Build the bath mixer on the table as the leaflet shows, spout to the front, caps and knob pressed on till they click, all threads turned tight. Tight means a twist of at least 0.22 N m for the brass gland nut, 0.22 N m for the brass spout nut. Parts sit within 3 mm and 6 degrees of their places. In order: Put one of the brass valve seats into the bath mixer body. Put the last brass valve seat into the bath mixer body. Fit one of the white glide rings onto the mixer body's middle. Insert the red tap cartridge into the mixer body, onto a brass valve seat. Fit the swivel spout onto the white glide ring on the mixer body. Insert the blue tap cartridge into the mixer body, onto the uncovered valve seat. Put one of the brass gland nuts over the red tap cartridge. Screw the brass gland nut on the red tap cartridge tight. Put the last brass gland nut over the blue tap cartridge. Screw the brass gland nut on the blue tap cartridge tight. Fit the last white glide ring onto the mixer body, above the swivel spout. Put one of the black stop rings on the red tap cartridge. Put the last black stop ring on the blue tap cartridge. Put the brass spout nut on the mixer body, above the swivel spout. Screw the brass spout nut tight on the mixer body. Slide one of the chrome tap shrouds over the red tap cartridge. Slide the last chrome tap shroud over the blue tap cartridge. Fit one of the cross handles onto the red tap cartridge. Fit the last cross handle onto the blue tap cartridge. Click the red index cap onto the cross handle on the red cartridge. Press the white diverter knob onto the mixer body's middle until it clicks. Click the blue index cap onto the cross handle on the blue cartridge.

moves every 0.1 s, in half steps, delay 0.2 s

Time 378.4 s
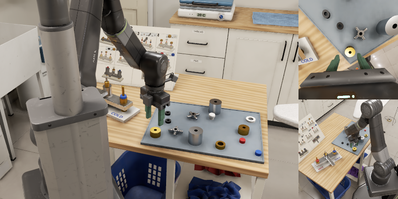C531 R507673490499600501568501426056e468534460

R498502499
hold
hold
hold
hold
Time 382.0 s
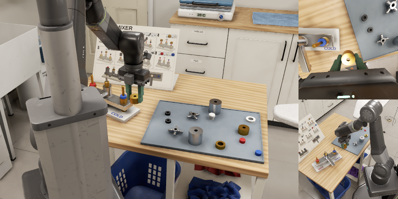C531 R486658511500600500588500452040e454531458

R425466571502476501500
R425470571502474501500
R425474571500474500500
R424478572500474500500
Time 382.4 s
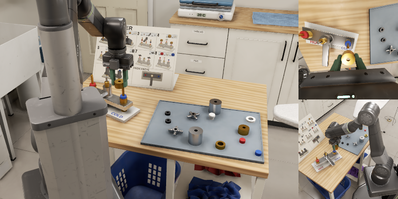C531 R470650526501600500595499470040e447531460

R423482574502474501500
R423488574500474503500
R425494571502476501500
R430506564502480501500
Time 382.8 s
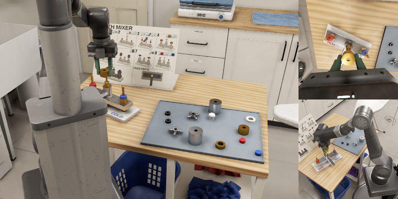C531 R454646543500600500599500489040e441534466

R439516554500484500500
R462526533500490500500
R484528513
R497516500
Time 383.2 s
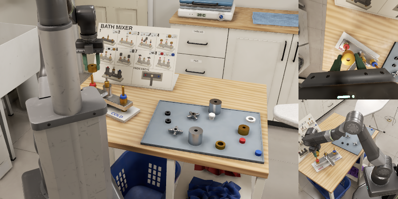C531 R439648556500600499600500504040e434540477

R500504497
hold
hold
hold
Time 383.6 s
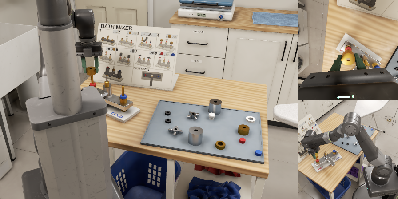C531 R438652557500600500600500504040e433542480

hold
hold
R501496496
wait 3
R498512499
R498526499
R500528497
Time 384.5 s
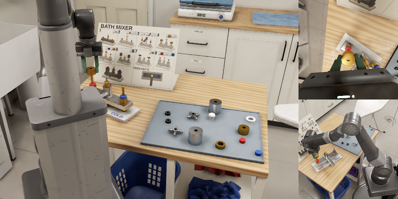C531 R439652557500600500600500504040e433542479

R500522497
R500516497
R498514499
R500512497
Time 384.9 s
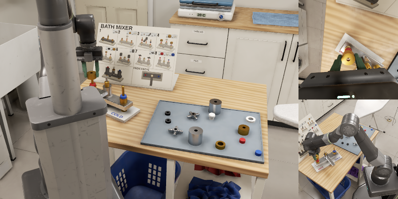C531 R439657557500600500600500504040e432544482

R500510497
R501504498
hold
hold
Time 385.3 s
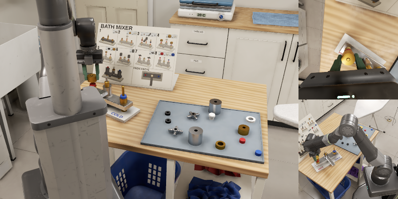C531 R439661557500600500600500504040e432545484

hold
R500516497
R500534497
R500538497
R498528499
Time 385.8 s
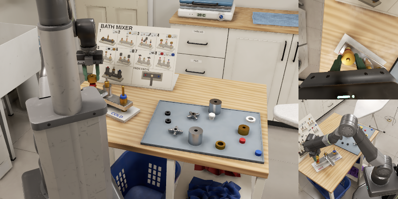C531 R439662557500600500600500504040e432546485

R498514499
hold
hold
R498508499
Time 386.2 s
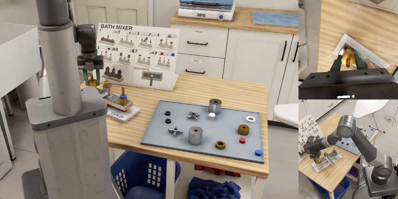C531 R439667557500600500600500504040e432548487

R496504499
hold
R498502496
R502496494
hold
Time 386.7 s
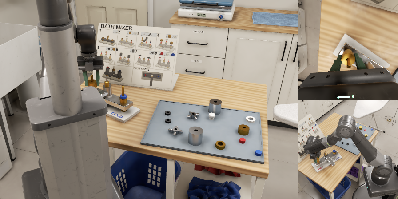C531 R438668557500600499600500504040e432549487

R503496497
R504496498
R503496500
R499496502
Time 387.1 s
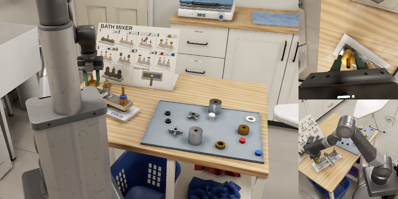C531 R439668557500600500600500504040e432548487

hold
R497498497
R498502496
R501506496
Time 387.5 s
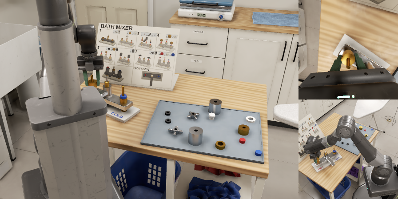C531 R439668557500600499600500504040e432548488

hold
hold
R501500496500516500500
R500502497500536500500
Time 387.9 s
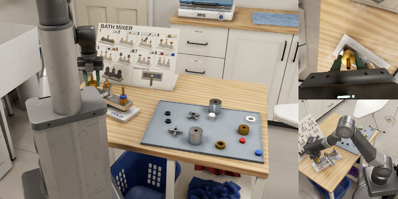C531 R439668557500600500600500504040e432549488

R500502497500566500500
R500502497500592500500
R500502497500606500500
R500502497500608500500
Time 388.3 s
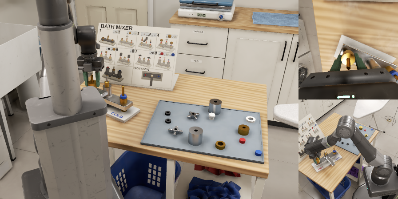C531 R438669557500600500597500477040e432549488

R500502497500608500500
R500502497501608498500
R500502497501608498500
R500502497500608500500
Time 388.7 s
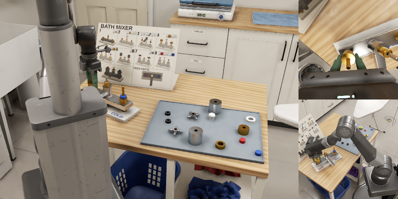C531 R438669557500600500552500415040e432549488

R500502497500608500500
R500502497500608500500
R500502497500608500500
R501502498500604500500
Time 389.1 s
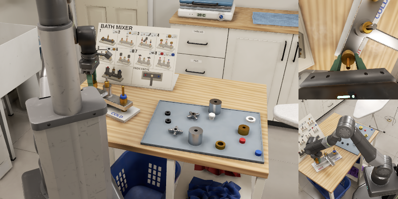C531 R438669557500600500475500403040e432549488

R501502498500590500500
R500502497500570500500
R500502497500540500500
hold
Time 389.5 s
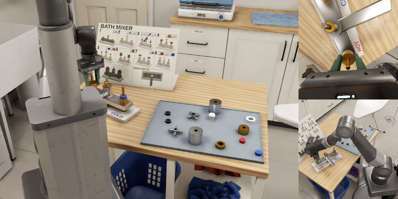C531 R438669557500600500416500445040e432549488

hold
R500500497500500500510
R500500497500498500508
R500500497500488500500
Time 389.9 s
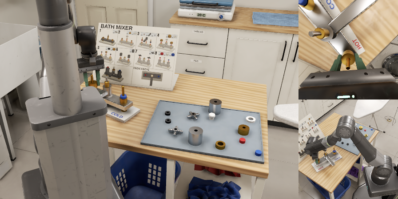C531 R438669557500600500408500461040e432549488

R500498497500472500500
R501498498500440500500
R501498498500408500500
R500498497500392500500
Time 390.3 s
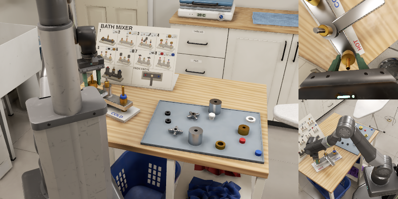C531 R439669557500600500416500446048e432549488

R500498497500390500500
R500498497500390500500
R500498497500390500500
R498498499500390500500
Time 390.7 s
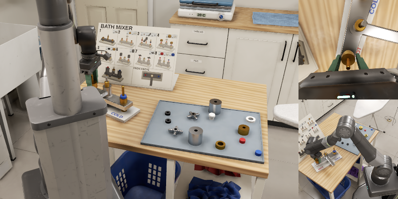C531 R439669557500600500479500402048e432549488

R498498499500390500500
R500500497500390500500
R500500497500390500500
R500498497500390500500
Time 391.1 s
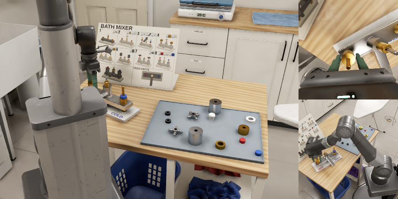C531 R439669557500600500558500419048e432549488

R500498497500390500500
R500498497500390500500
R500498497500388500500
R498498499500388500500
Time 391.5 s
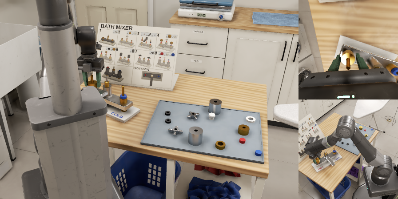C531 R439669557500600500599500488048e432549488

R500498500500390500500
R501498498500390500500
R500498497500390500500
R500498497500390500500
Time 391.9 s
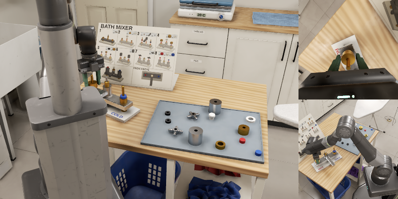C531 R439669557500600500575500566048e432549488

R500500497500390500500
R500500497500390500500
R500498497500390500500
R498498499500390500500
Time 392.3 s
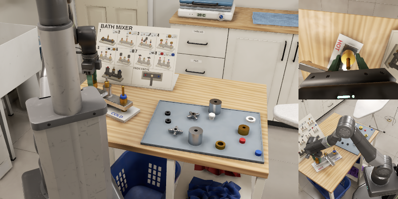C531 R439669557500600500502500600048e432549488

R498498499500390500500
R500498497500390500500
R500498497502392501500
R500498497502408501500
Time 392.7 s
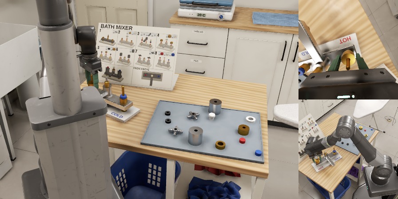C531 R439669557500600499428500569048e432549488

R501498498500430500500
R501498498500460500500
hold
hold
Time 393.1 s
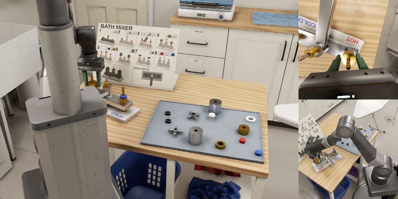C531 R439669557500600500401500515048e432549488

hold
R498498499501502498486
R498498499501504498500
R497498497500514500500
R500500497500532500500
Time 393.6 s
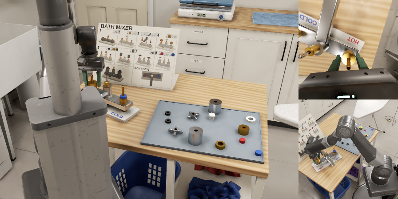C531 R439669557500600500401500513048e432549488

R500500497500564500500
R500500497500594500500
R500500497500608500500
R500500497500610500500
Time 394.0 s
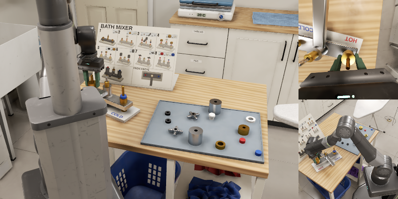C531 R438669557500600500408500538040e432549488

R500500497500610500500
R500500497500610500500
R500500497500610500500
R500500497500610500500
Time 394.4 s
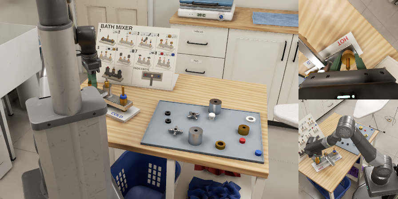C531 R438669557500600500465500594040e432549488

R500500497500610500500
R500500497500610500500
R500500497500610500500
R500500497500610500500
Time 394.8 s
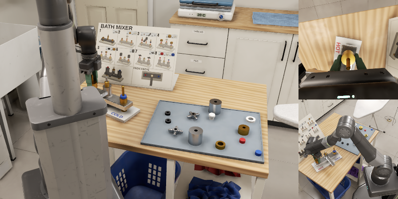C531 R438669557500600500545500589040e432549488

R500500497500610500500
R500500497500610500500
R500500497500610500500
R500500497500610500500
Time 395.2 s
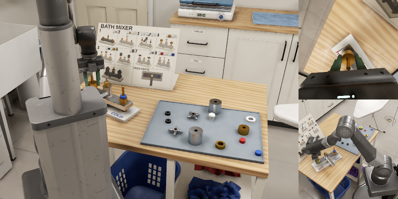C531 R438669557500600500596500527040e432549488

R500500497500610500500
R500500497500610500500
R500500497500610500500
R500500497500610500500
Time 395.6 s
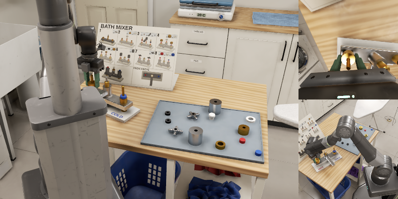C531 R438669557500600500585500447040e432549488

R500500497500610500500
R500500497500610500500
R500500497500610500500
R500500497500610500500
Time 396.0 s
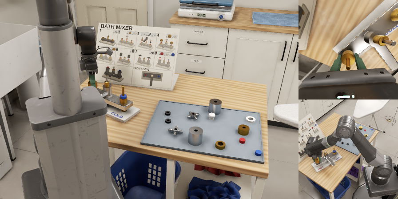C531 R438669557500600500519500402040e432549488

R500500497500610500500
R500500497500608500500
R500500497500592500500
R500500497500570500500
